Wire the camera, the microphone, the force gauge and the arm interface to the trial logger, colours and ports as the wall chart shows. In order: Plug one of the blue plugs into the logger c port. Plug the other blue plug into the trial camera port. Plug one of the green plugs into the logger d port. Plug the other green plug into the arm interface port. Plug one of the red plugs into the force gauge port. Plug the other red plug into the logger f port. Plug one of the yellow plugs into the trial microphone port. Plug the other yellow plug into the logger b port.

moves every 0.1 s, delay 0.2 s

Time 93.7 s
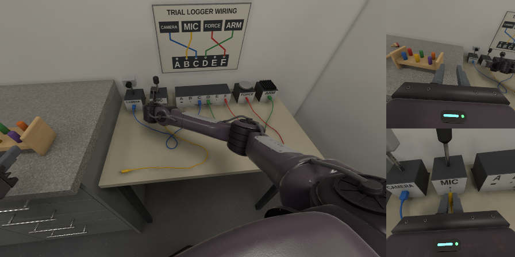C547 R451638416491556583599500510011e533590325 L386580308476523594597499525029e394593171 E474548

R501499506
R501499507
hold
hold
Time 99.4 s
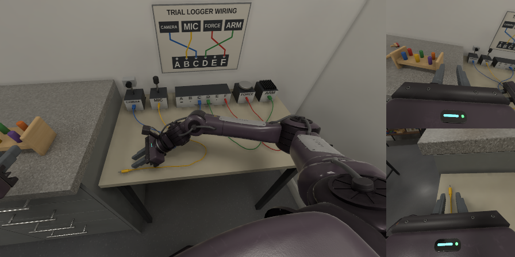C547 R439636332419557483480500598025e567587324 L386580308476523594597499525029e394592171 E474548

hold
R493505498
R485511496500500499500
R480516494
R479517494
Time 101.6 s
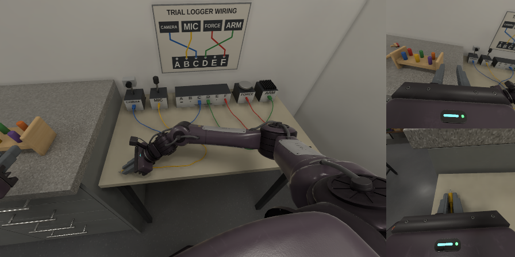C547 R428646329420558483480500598011e556592324 L386580308476523594597499525029e394592171 E474548

R507466507500504500500
R512464515500509500500
R518475523500514501500
R522489527500517501500
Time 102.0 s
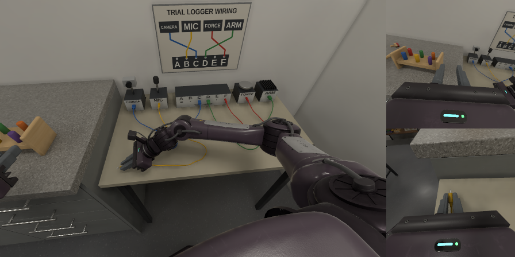C547 R430635332419558487485500599011e560588325 L386580308476523594597499525029e394592171 E474548

R524498529500518500500
R524499531500518500500
R524501530500518500500
R524500530500518500500
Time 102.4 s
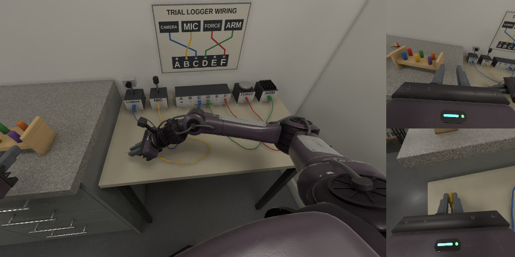C547 R439631344419558508510500600011e570587322 L386580308476523594597499525029e394592171 E474548

R524500529500518500500
R524500529500518500500
R525500530500518500500
R525499530501518500500
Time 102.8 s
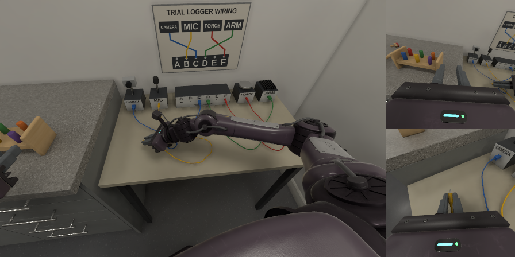C547 R449631357424558529537501593011e577586319 L386580308476523594597499525029e394592171 E474548

R525500529501518500500
R525500529500518500500
R526500529500518500500
R526500528500518500500
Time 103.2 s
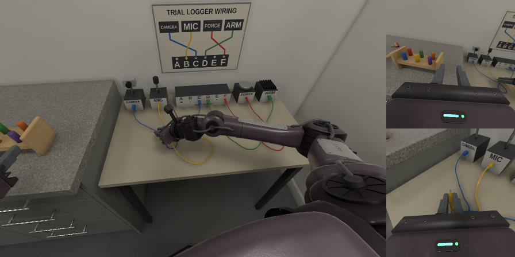C547 R460631371435558549560500580011e581585318 L386580308476523594597499525029e394592171 E474548

R526499528500518500500
R526499528500518500500
R526499528500518500500
R527500528500518500500
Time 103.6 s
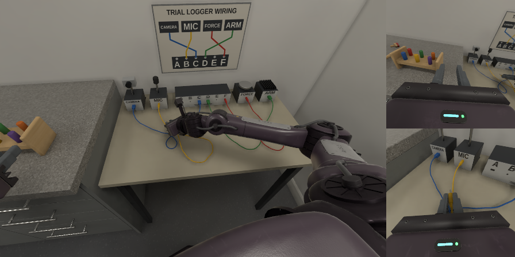C547 R471632383450558565580501560011e582586317 L386580308476523594597499525029e394592171 E474548

R527500528500518500500
R526500527500518500500
R526500527500518500500
R526501528500517499500
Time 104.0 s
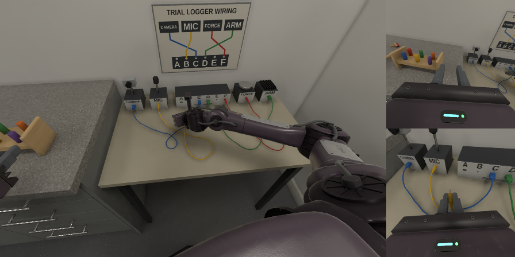C547 R483632396470558576593501536011e580587317 L386580308476523594597499525029e393592171 E474548

R521505529501514500500
R514511530501511500500
R506513529500506500500
R500510526
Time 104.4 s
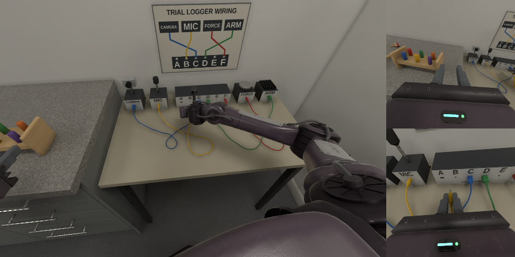C547 R493634409488558581599501514011e574588319 L386580308476523594597499525029e394592171 E474548

R499505518
R499500510
R500498504
R500499501
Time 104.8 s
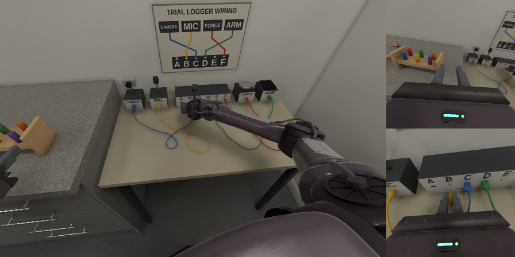C547 R493638419491558581599501510011e569589321 L386580308476523594597499525029e394592171 E474548

hold
hold
R501499500
hold
hold
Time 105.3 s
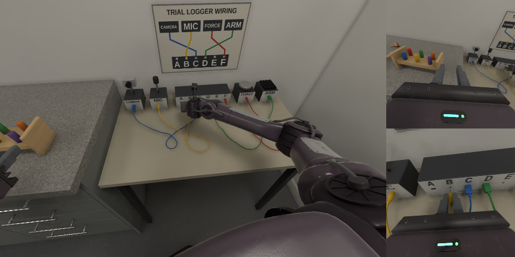C547 R493638420491558581599501511011e568589322 L386580308476523594597499525029e394592171 E474548

R500499501
R500499503
R500499504
R500498504
R500498504
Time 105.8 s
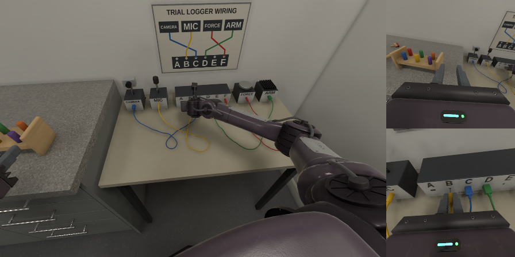C547 R493638422491558581599501510011e567589322 L386580308476523594597499525029e394592171 E474548

R500499505
R500499504501501500500
hold
hold
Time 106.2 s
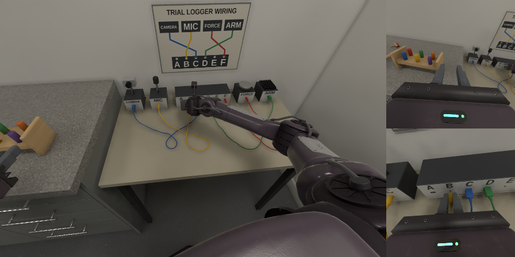C547 R492638424491558581599501510011e566589323 L386580308476523594597499525029e394592171 E474548

hold
R501498503
R500498507
R500498509
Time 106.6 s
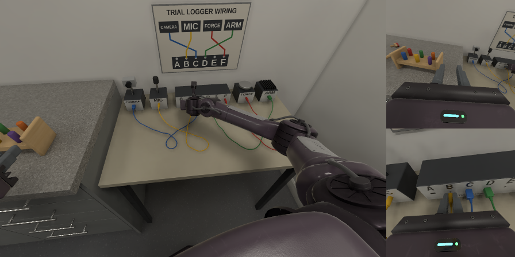C547 R492638424492558581600501510011e565589323 L386580308476523594597499525029e394592171 E474548

R500497511
R500496511
R500496507
R501497502
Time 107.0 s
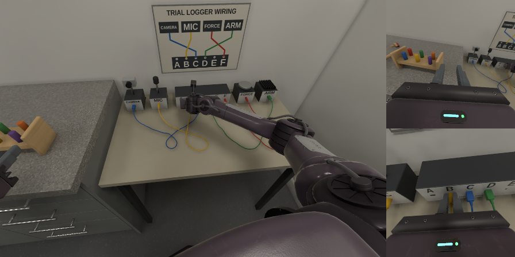C547 R492638426492559580600500510011e563589324 L386580309476523594597499525029e393592172 E474548

R501498498
R501499497
hold
hold
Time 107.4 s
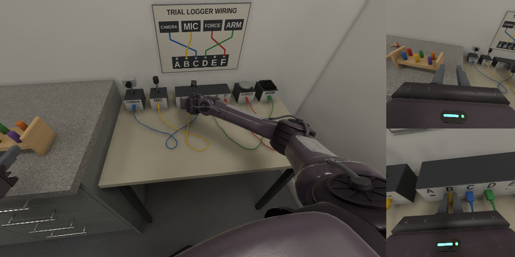C547 R492638425492558581600501510011e565589323 L386580308476523594597499525029e394592171 E474548

hold
R501498498500500500514
hold
hold
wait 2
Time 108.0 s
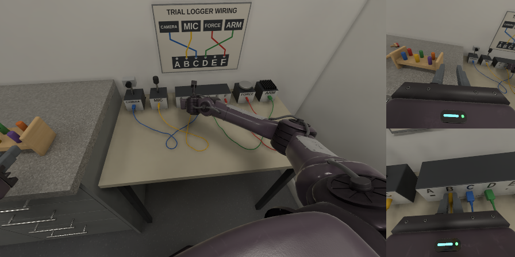C547 R493638425491558581600501510011e565588323 L386580308476523594597499525029e394592171 E474548

hold
R500500498
R501497491
R502491481
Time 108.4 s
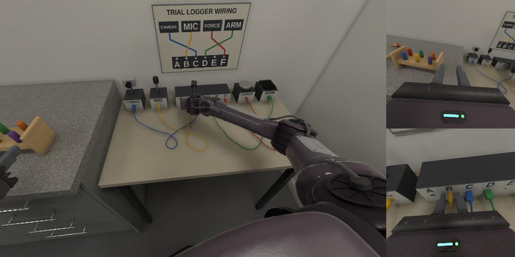C547 R492638425492558581600501510025e565589323 L386580308476523594597499525029e394592171 E474548

R505482474
R505475469500500500512
R504471466
R504471464500500499528
